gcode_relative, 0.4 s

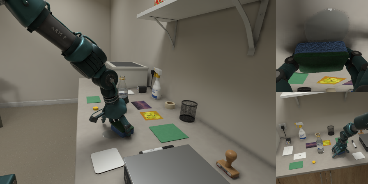R 547 223 21, 31 15 -94, -36 93 3, 80, tips 0 -50 144, 35 99 132, 12 47 146, -12 47 147, -35 63 147. Camera 396 -349 368, 34 89 -29, 94 -34 6

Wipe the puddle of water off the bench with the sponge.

G91 G1 X-44.8 Y-11.9 Z-0.2 A0.2 B-0.3 C0.6 S64.7
